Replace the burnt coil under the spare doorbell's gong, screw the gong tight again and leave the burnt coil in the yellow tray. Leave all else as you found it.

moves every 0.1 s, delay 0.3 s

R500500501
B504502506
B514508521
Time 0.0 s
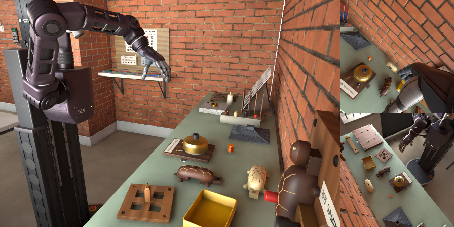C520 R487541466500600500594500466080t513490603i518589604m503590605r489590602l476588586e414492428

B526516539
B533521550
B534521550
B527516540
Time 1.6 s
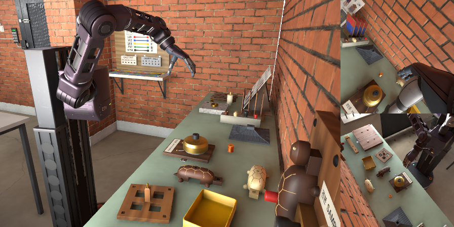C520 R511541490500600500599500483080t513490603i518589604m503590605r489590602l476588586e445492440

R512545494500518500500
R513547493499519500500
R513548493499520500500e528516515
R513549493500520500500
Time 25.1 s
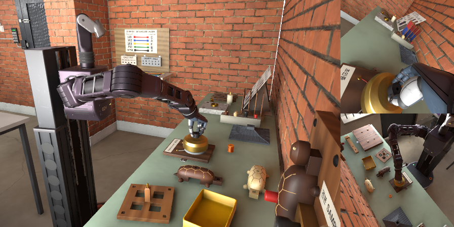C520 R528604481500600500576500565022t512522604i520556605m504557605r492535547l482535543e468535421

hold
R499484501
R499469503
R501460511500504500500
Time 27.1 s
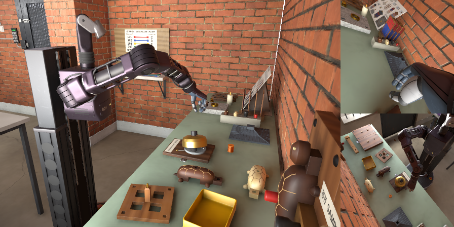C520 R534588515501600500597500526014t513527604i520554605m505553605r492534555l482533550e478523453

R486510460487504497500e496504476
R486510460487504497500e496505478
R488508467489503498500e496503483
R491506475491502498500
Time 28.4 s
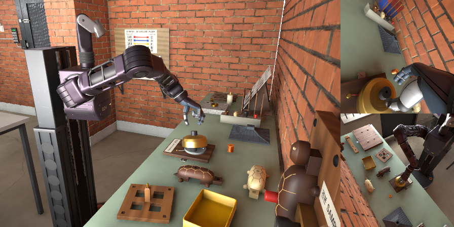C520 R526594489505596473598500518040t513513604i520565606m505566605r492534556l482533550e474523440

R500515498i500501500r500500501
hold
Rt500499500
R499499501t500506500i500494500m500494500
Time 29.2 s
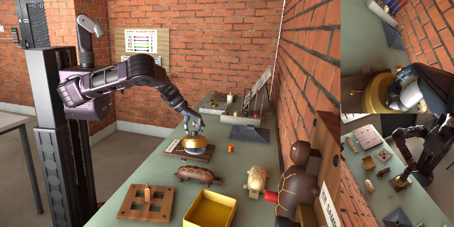C520 R526604486505596473598500518034t513516604i520562605m505563605r492534556l482533550e477530439

Rt500498500m500496500
Rt500504499i500499499m500499499
Rt501513497i499497499m500497498r500500498l501500498
Rt502520495i499494498m500495498
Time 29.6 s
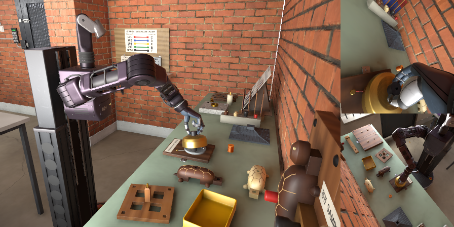C520 R526604486505596473598500518025t513520604i520558606m505558605r492534555l482533550e477529439

Rm500494498r500500497
Rt501517495i499491497m500492497l500500498
Ri499490497m500491497r500500498
Rr500500498l500500498
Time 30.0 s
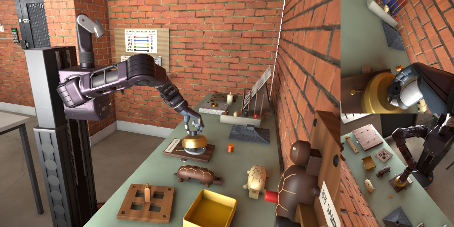C520 R526604486505596473598500518022t513522604i520557605m505557605r492534554l482533548e477529439

Ri499491498r500500498l500501498
hold
Rr500500498l500501498
R499493502
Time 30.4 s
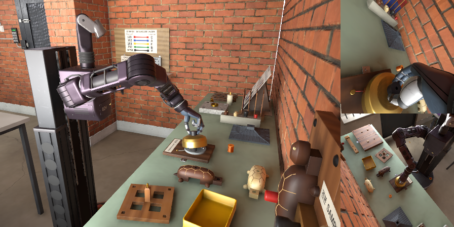C520 R526604486505596473598500518022t513522604i520557605m506557605r492534551l482533546e477529439

R498482505
R499470506505502500500r500501499l500501499
R499463504511504501500
R501464508515505502500
R505471519514504502500
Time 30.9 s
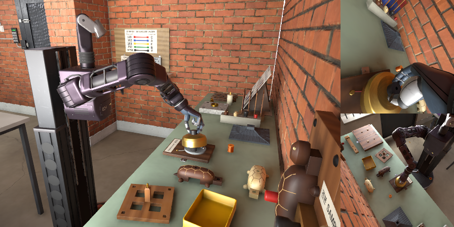C520 R526602487505596473598500517022t513522604i520557605m506557605r492534549l482534544e476528439

R509482534510503502500r499501499
R512492548506502501500e513500535
R513498555504501501500e516504544
R513499556504501500500e515507546
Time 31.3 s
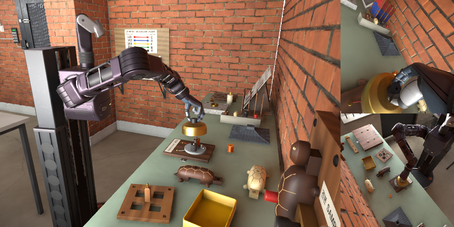C520 R527589491502599489599499512022t513522604i520557605m506557605r492534548l482535543e473524436

R513503554504501500500e514512546
R512510551504501500500e513518545
R509523540e513531532
R504537522e514547513
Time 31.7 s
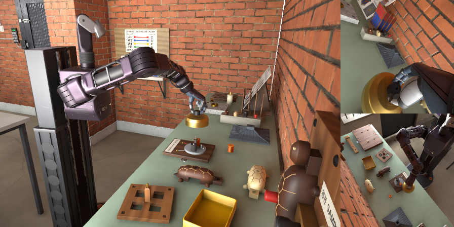C520 R532588510500600496600500510022t513522604i520557605m506557605r491535547l482535543e478525451

R501543507e512550501
R500537500e507542495
R499526500e504531497
R498516500e502521497
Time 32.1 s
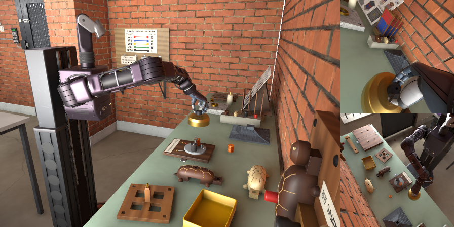C520 R536596526499600499600501509022t513522604i520557605m506557605r491535547l482535543e484537464

R498511500e501515498
R499509500e500513497
R499507501
hold
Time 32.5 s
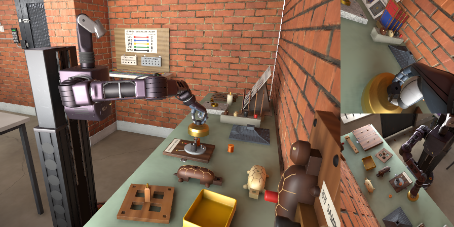C520 R536608526500600500600500509022t513522604i520556605m506557605r491535547l482535543e486550463

R499500501
hold
hold
R499501500t501509498i499496499m500495499
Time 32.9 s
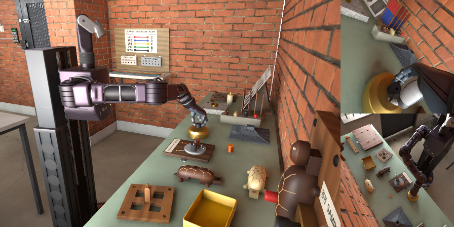C520 R537611526500600500600500509022t513522604i520556605m506557605r491535547l482535543e486554462

Rt500499500i500499500m500499500
Rt500498500i500502500m500502500
Rt500497500i500503500m500503500
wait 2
R499491501t500494500i500506500m500505500r500500501l500500501
R499478501m500505500r500499505l501498503
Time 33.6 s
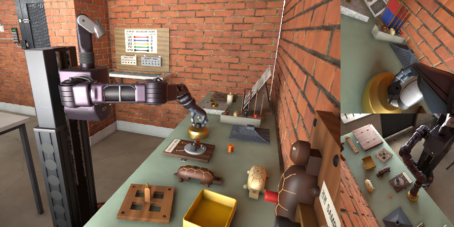C520 R536612526500600500600500509027t513520604i520559605m506560605r491535547l482535543e486554462

R498467493500502500500l500499503
R495464480500505500500r500499503l501498505e496472481
R492472465500508500500r500500502l500499503e493468471
R490485453500511500500r500500502e490467466
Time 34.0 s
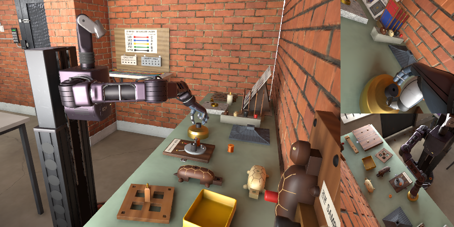C520 R536607526500600500600500509037t513515604i520564605m506565606r491534550l482534545e486552462

R488495446500513500500l500500501e488476461
R488499443500513500500r500500502l500500501e486479461
R488500444500513500500e484482463
R488500444500513501500r500500502e481479465
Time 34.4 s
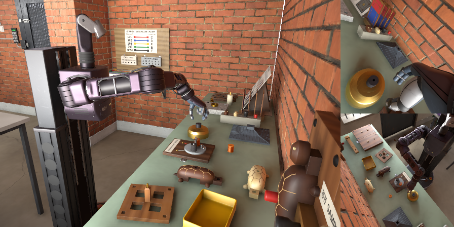C520 R534598512500600500600500497039t513513604i520565605m506566606r491534553l482533548e484541453

R488501445499513501500l501500501e481482469
R489503447499514501500e482489470
R491509457499511500500
R494517475500506500500
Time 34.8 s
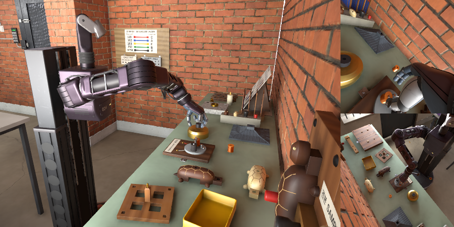C520 R529598489500600501598500480039t513513604i520565605m506566606r491534555l482533549e477533437

R497517490
R499511499
R500503501499500500500
hold
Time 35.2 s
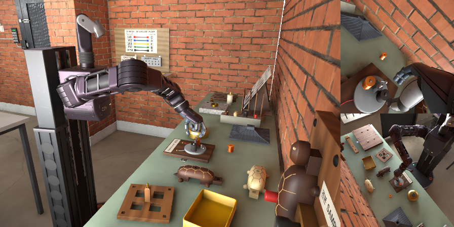C520 R526602475500600501595500468039t513513604i520565605m506566606r491534556l482533550e472532427

hold
R499510501t500503500i499498500m500498499
R499521502500501500500t500508500i499496500m499496499r500500498l500500498
R499528502500502500500t500502500i500498500m500498500r500500499l500499500
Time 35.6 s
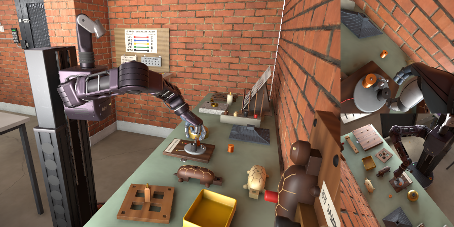C520 R526604474500600500595500467039t513513604i520565605m506566606r491534556l482533550e472534427

R500525502t500499500i500501500m500500501r501500500
R499516501i500502500r500500501l500500501
R499506501i500501500m500501500
hold
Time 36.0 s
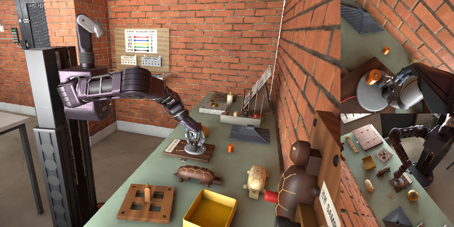C520 R526612475500600500594500466032t513518604i520563605m505563605r491534555l482533549e474538428

Rt500506500i500494500m500493500
Rt500512500i500488500m500488500
Ri500488500m500488500
Rt500503499i500498499m500498499
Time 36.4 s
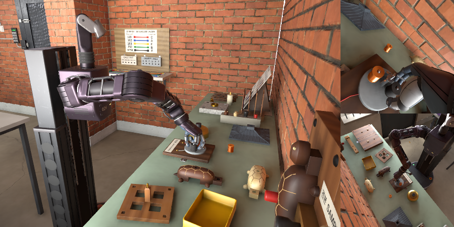C520 R526615474500600500594500466036t513515604i520564605m506564605r491534555l482533550e475540428

Rt501508498i499498499m499498498r500500498l500500498
Rt502515496i499496498m499495497
Rt502515496i499494498m500494497r500500497l501500498
Rt501516495i499491497m500492497l501501498
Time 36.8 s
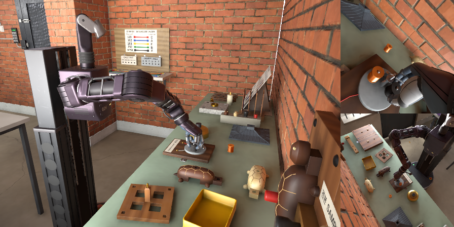C520 R526615474500600500594500466022t512521605i520556606m506556606r491534555l482533550e475540428

Rr500500498
Ri499491498r500500498l500500498
Rr500500498l500500498
Rr500500498
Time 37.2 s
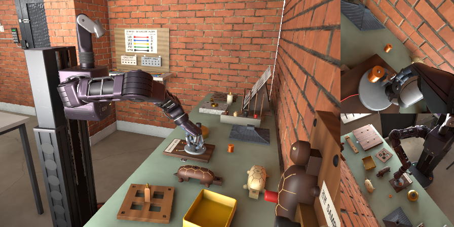C520 R526615474500600500594500466020t513523604i520556605m505556605r492534553l482533547e475540428

R500492502
R500478501r500501498l500501498
R500464497
R500455490
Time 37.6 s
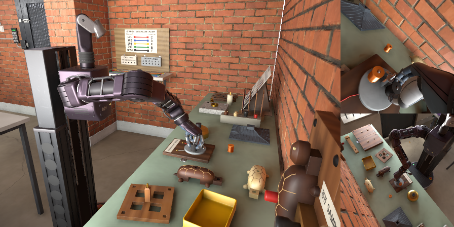C520 R526615474500600500594500466020t512523604i520556605m505556605r492534550l482534545e475540428

R500461476500501500500r500501498l500501499e479476481
R501477460
R501492448500502500500
R502498443
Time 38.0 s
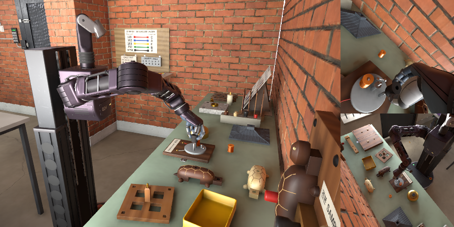C520 R526601472500600500594500466020t512523604i520556605m505555605r492535549l482535544e472534426

R502499443499502500500
R502499444
R502499445
R502499443500502500500
